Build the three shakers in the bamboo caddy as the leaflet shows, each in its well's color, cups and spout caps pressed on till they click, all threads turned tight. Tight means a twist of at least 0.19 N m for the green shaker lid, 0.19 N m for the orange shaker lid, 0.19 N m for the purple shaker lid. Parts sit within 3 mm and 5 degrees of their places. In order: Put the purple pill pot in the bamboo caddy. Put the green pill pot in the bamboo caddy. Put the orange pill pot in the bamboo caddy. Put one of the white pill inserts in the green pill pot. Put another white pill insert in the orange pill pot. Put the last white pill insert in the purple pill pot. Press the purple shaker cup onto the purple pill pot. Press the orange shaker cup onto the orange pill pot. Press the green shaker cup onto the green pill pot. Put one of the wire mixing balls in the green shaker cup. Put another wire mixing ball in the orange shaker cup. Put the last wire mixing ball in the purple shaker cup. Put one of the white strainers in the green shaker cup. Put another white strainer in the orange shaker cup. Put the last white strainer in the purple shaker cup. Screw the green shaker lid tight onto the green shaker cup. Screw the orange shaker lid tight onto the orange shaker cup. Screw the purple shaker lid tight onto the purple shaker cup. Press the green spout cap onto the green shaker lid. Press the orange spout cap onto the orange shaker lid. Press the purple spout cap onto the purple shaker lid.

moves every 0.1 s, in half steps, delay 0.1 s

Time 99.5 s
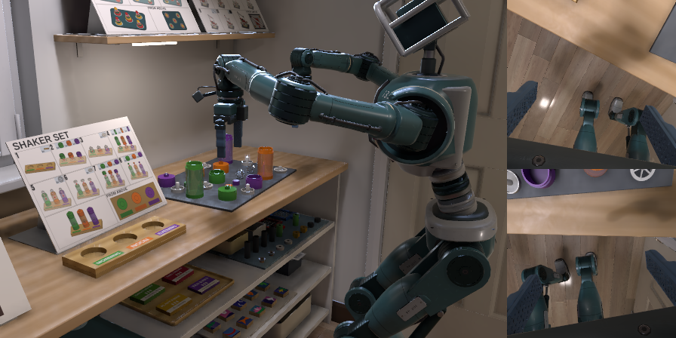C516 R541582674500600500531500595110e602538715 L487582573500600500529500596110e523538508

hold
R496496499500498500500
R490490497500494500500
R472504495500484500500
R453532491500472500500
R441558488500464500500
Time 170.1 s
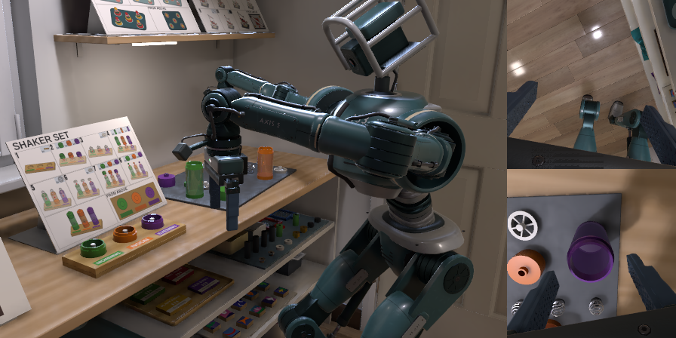C516 R474604743500600499527501596073e528564694 L489592480500600500465500594110e558549450

R501550498
R500554500
R500546500
R500532500501500502460
R500518500502500501460
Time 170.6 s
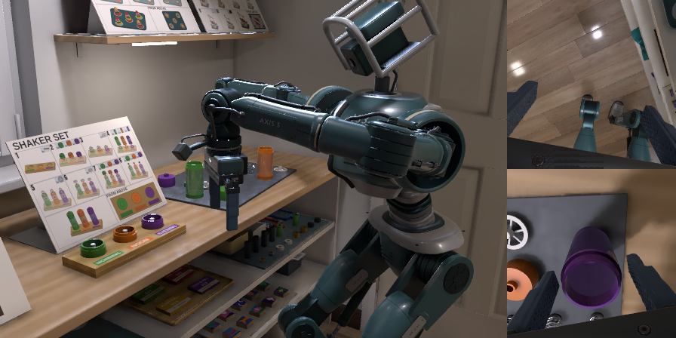C516 R474616743500600499528501596073e532564695 L489592480500600500465500594110e558549450

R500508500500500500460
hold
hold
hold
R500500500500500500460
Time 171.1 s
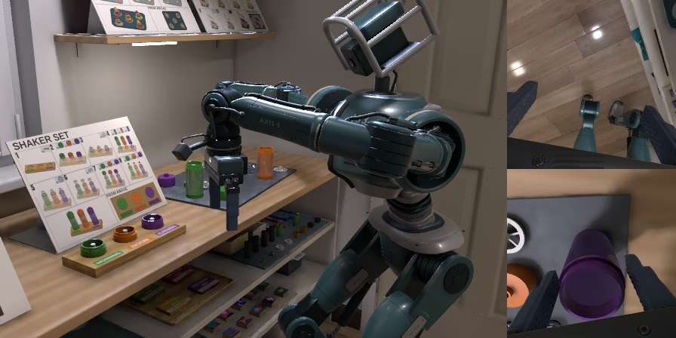C516 R474618743500600500528500596061e532564695 L489592480500600500465500594110e558549450

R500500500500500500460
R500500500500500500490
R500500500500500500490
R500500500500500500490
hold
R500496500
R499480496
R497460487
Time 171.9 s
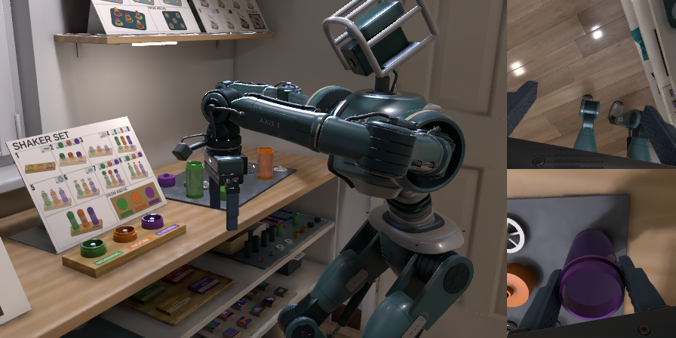C516 R473616742500600500527500596057e532564695 L489592480500600500465500594110e558549450

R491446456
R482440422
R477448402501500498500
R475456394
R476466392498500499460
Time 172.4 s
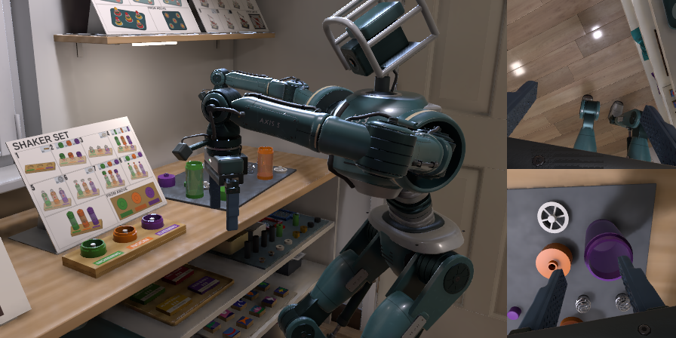C516 R469602723501600501528499596047e538560697 L489592480500600500465500594110e558549450

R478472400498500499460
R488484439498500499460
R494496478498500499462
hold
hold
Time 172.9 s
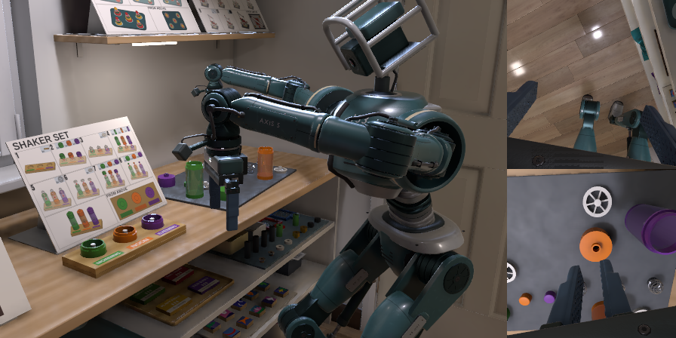C516 R467599710501600501528499596011e538560697 L489592480500600500465500594110e558549450

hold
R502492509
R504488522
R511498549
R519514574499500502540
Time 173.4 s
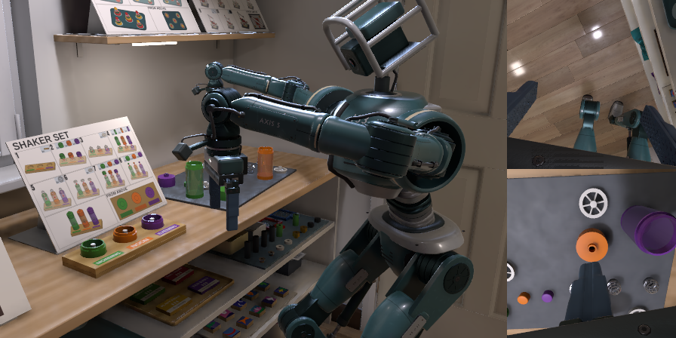C516 R467597714501600500527500596000e538560697 L489592480500600500465500594110e558549450

R523524589499500502540
R522526587500500500540
R514524562500500500540
R508518538500500500540
R505508520502500501540
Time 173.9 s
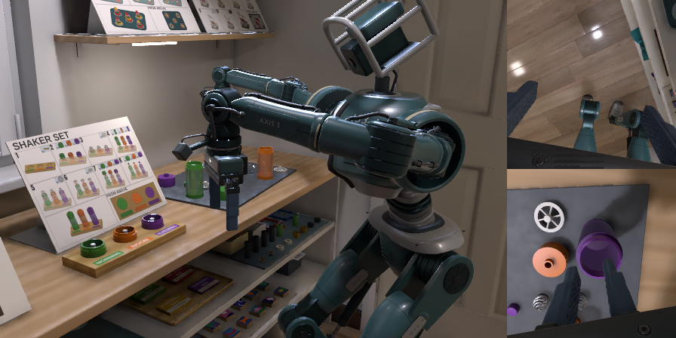C516 R472603733500600499528501596034e536561697 L489592480500600500465500594110e558549450

R500502506502500501540
R500500500500500500537
hold
hold
hold
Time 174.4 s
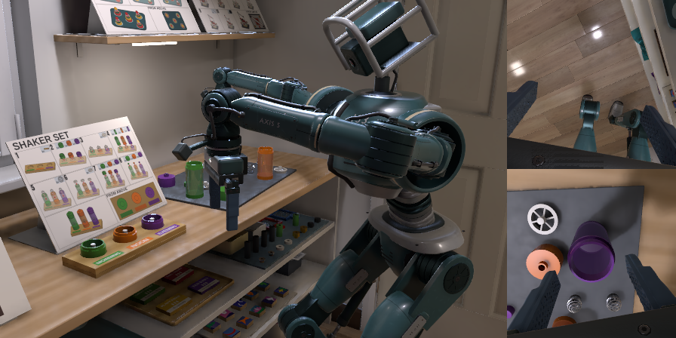C516 R472604733500600499528501596079e536561697 L489592480500600500465500594110e558549450

hold
R500516500
R499534502
R499550502
R500554500
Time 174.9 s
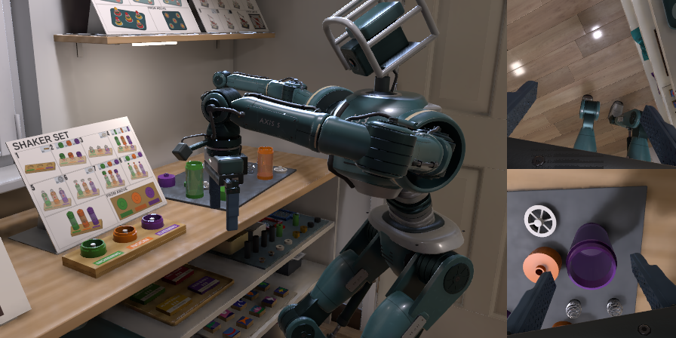C516 R472610734500600499528501596080e536561697 L489592480500600500465500594110e558549450

R500546500
R502534501500500500460
R500520500500500500460
R500508500502500501460
R499502498500500500460
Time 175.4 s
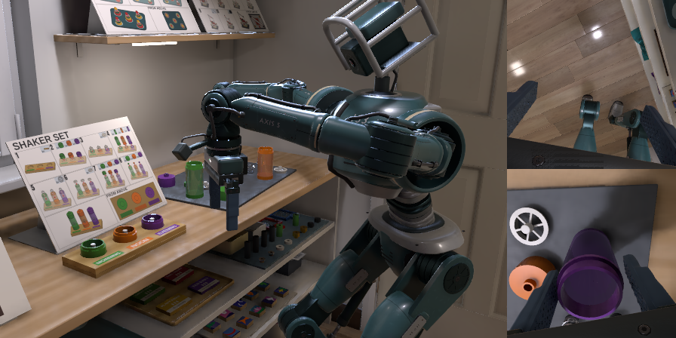C516 R472618734500600499528501596062e537561697 L489592480500600500465500594110e558549450

R500500500500500500460
R500500500500500500490
R500500500500500500490
R500500500500500500490
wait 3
R500480500
R498458493
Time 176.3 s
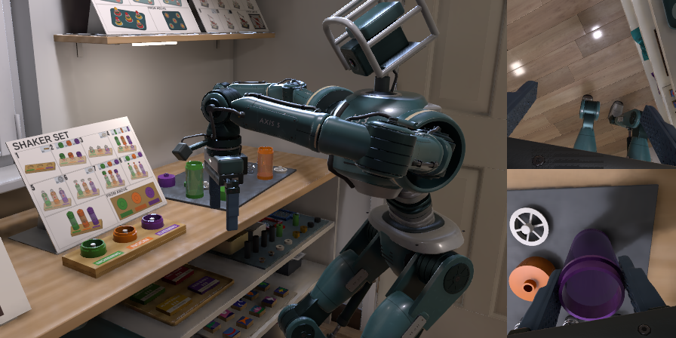C516 R472616734500600500528500596057e537561697 L489592480500600500465500594110e558549450

R492436469
R485428440
R481434418
R480448405
R478462399
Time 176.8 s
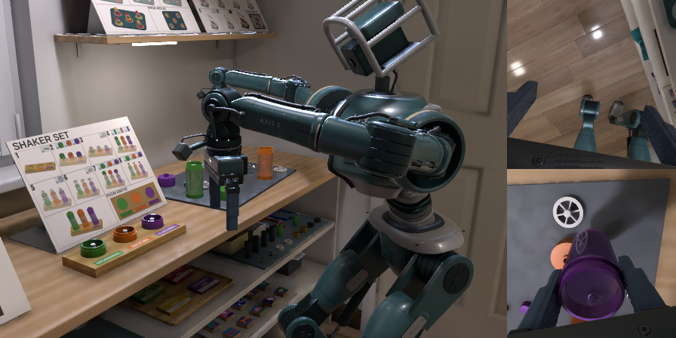C516 R468600717500600500528500596057e539559697 L489592480500600500465500594110e558549450

R475470394
R474474391
R476474392
R476474392
R477476396
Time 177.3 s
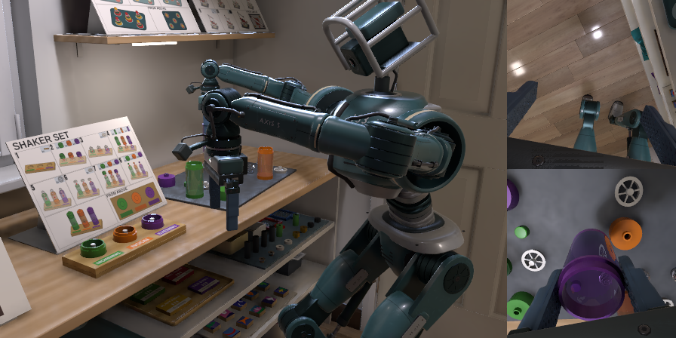C516 R462593689500600501528499596057e533562696 L489592480500600500465500594110e558549450

R481482418
R485486440
R489488451
R489488451e474498489 Le499500502
R486486438e471486486 Le502500501
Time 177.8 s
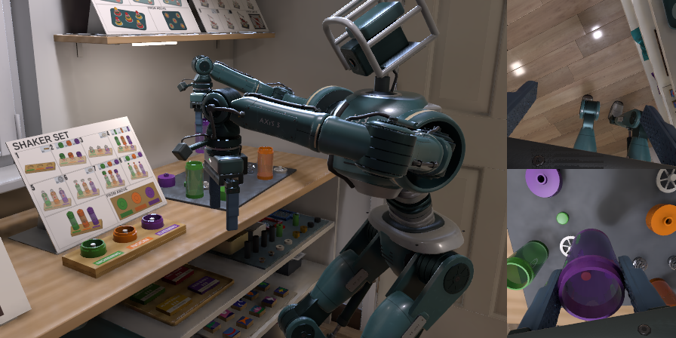C516 R459589672501600500528500596057e523566692 L489592480500600500465500594110e558549450

R480480414e457480474
R476478392e443480466
R474482385e440484461
R476494390e441486457
R476498392e442490453
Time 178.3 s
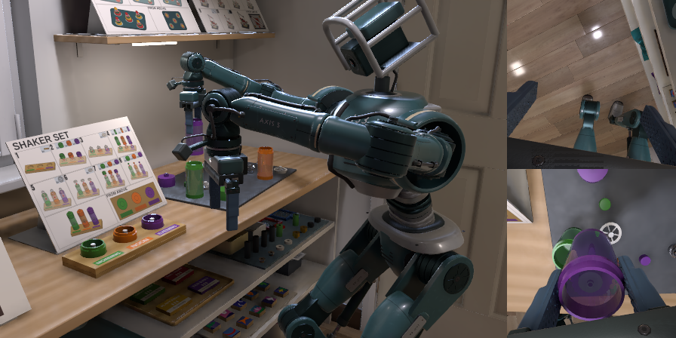C516 R453585646501600500528499596057e510561683 L489592480500600500465500594110e558548450

R476502392
R476508390
R476512390e449484443
R476514392e451482437
R475514394e454488433
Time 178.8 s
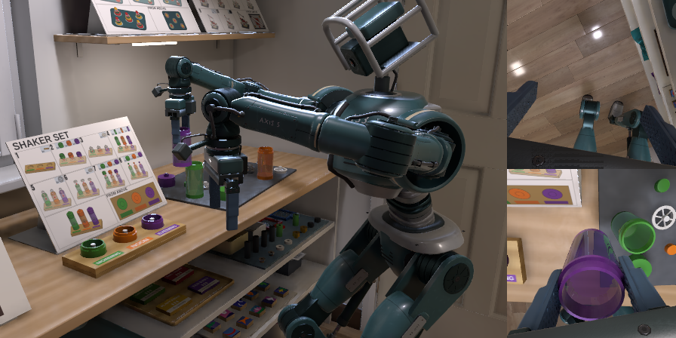C516 R447587617501600500528499596057e495558667 L489591480500600500465500594110e558548450

R476518392e454494425
R475520394
R475520394499498502500
R475522394
R477522394
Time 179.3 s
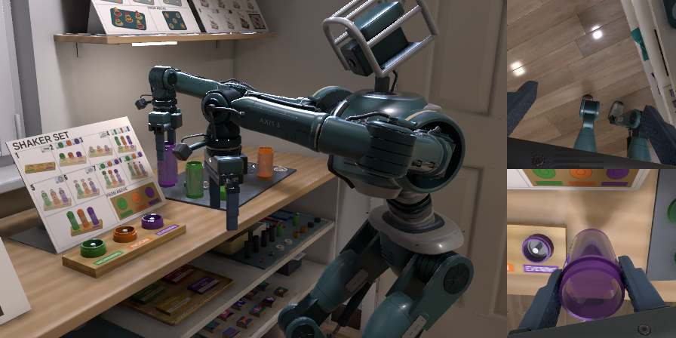C516 R440592589501600500527499596057e485558645 L489592480500600500465500594110e558549451

R477528394
R476536398
R482542422
R491544458
R495534488e500510494
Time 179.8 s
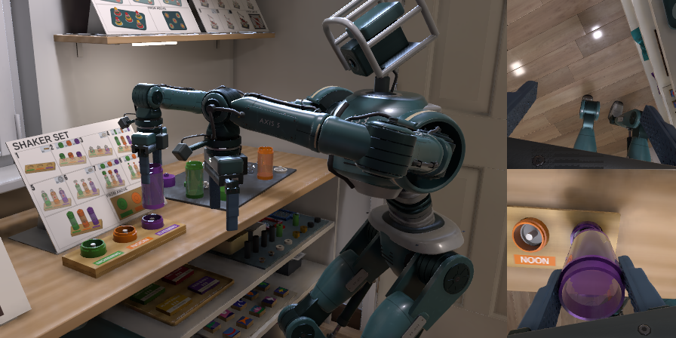C516 R436602567500600501527499596057e481561624 L489592480500600500465500594110e558549450

R498518499
R500502500
hold
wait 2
R500504500
R498510499
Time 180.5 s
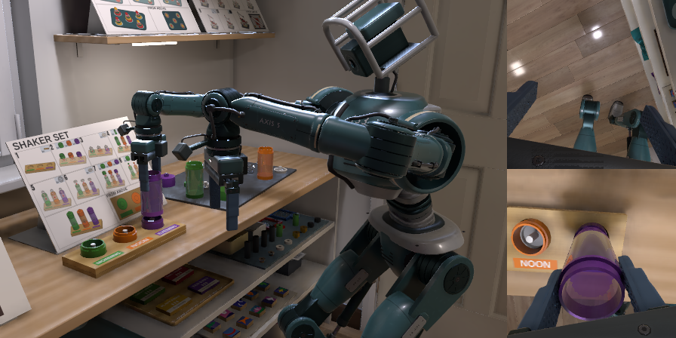C516 R436604566500600500527500596057e481561625 L489592480500600500465500594110e558549451

R498514499
R500514500
R502512501
R499512502
R500510500
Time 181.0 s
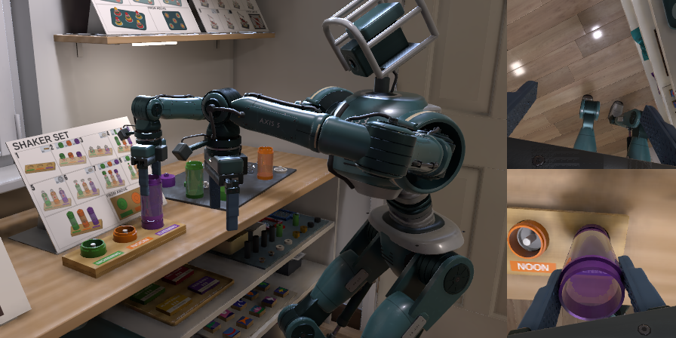C516 R436608566500600500527500596057e481563625 L489592480500600500465500594110e558549451

R500508500
hold
hold
hold
R500510500
R500518500
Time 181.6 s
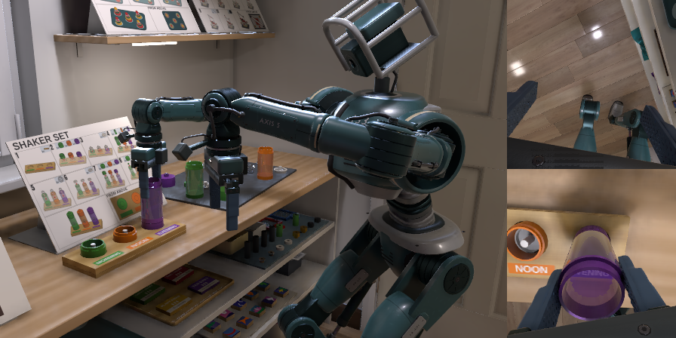C516 R436609566500600500527500596057e481564625 L489591480500600500465500594110e558549451

R500526500
R500532500
R500532500
R500530500
R500518500
R500506500
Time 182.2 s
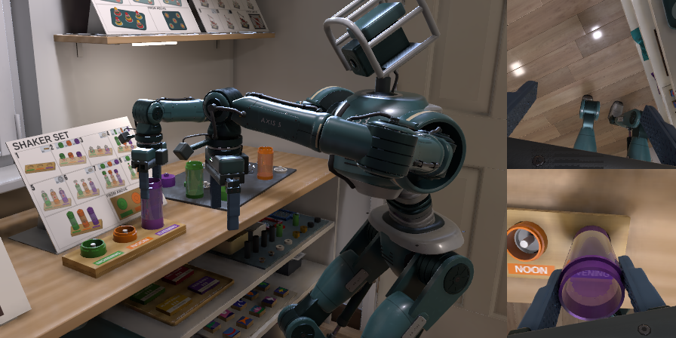C516 R436609566500600500527500596057e481564625 L490592480500600500465500594110e558549451

R500496500
R500490500
R500488500
hold
hold
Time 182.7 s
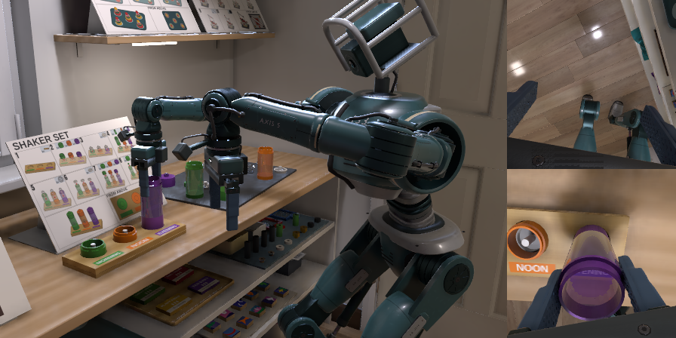C516 R436608566500600500527500596057e481564625 L489591480500600500465500594110e558549451

hold
R500506500
R500510500
R500508500
R500502500500500500513
R500500500
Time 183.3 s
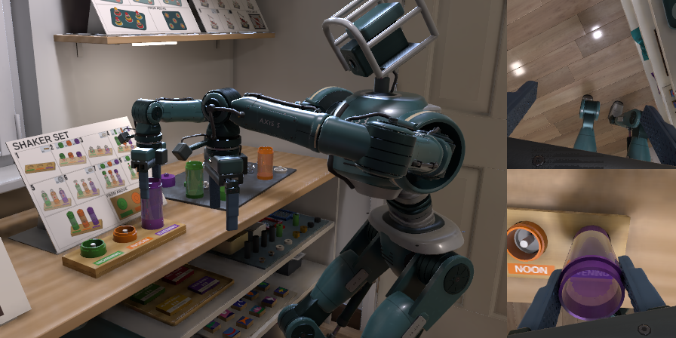C516 R436609566500600500527500596061e481564625 L489592480500600500465500594110e558549451

hold
hold
R500498500
R500480500
R500458500
R504430507e502460501
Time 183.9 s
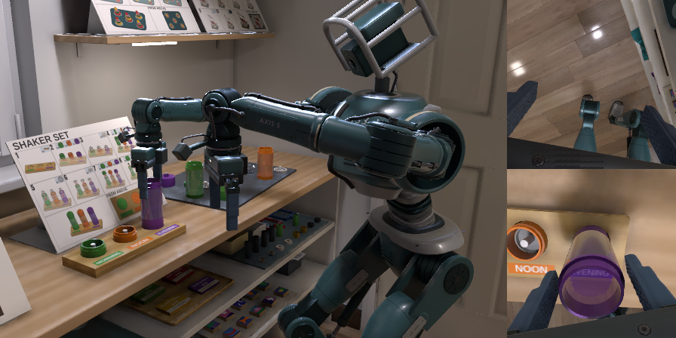C516 R435607566500600500527500596070e481563625 L489592480500600500465500594110e558549451

R512412518
R528426547
R546456575
R556484592
R561500596
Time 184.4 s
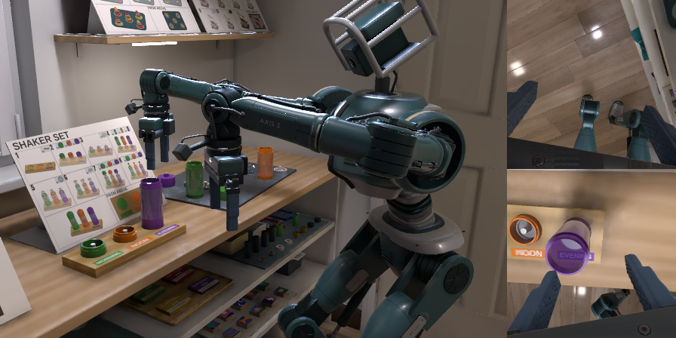C516 R443590578500600500527500596070e483557641 L489592480500600500465500594110e558549451

R561510596
R561514596499500498503e544514603
R561514596e553508600
R561512596
R560512597
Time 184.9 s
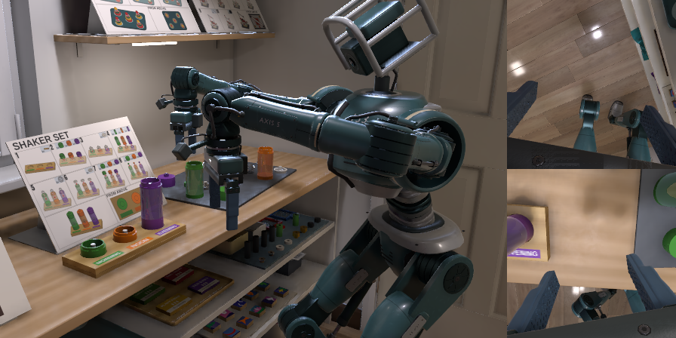C516 R458592603499600499527501596073e496560668 L489592480500600500465500594110e558549450

R560512597
R558514597
R559514595
R561512596
R561512596
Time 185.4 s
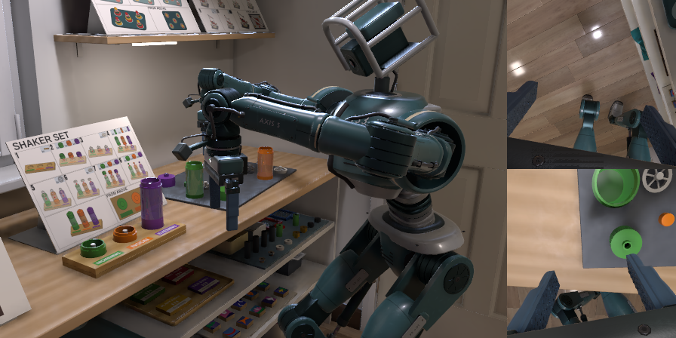C516 R474596629500600499527501596073e518564689 L489592480500600500465500594110e558549451

R561512596
R559512595
R559512595
R559512595
R557512594
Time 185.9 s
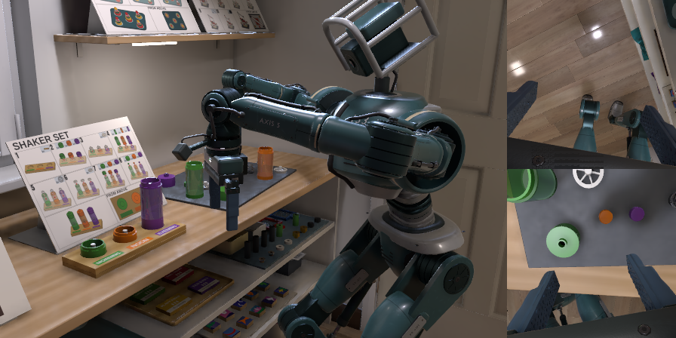C516 R489599654500600499527501596073e549566700 L489592480500600500465500594110e558549451

R557512594e618482501 Le500498500
R559512595e621462492
R559510595e606470484
R558510597502498501500
R556510592
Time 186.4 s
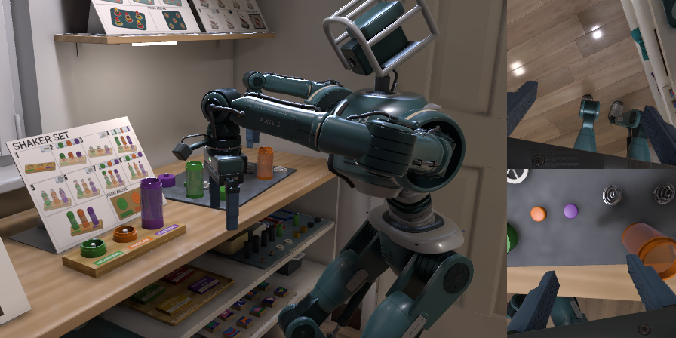C516 R505602680500600499527501596073e578562697 L489592480500600500465500594110e558548450

R544510572
R529510545
R513508522
hold
hold
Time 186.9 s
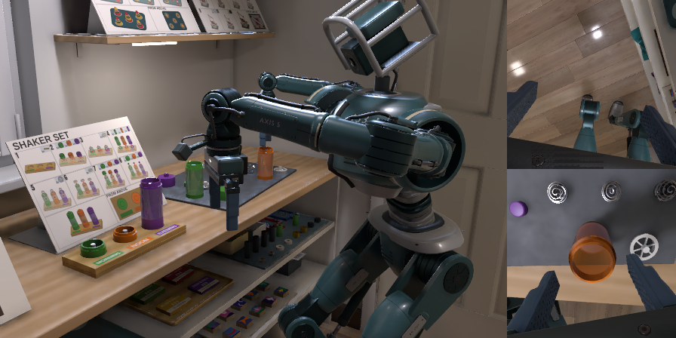C516 R513604693500600499526501597073e587562695 L489592480500600500465500594110e558548450

hold
R501514498
R499532498
R498548499e500514500
R500554500
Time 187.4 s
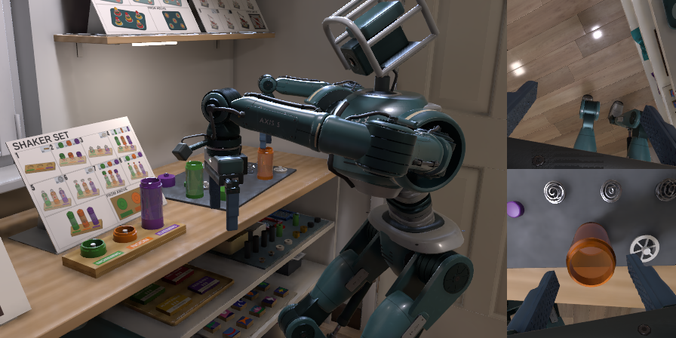C516 R513609693500600500526500597073e587563695 L489592480500600500465500594110e558548450

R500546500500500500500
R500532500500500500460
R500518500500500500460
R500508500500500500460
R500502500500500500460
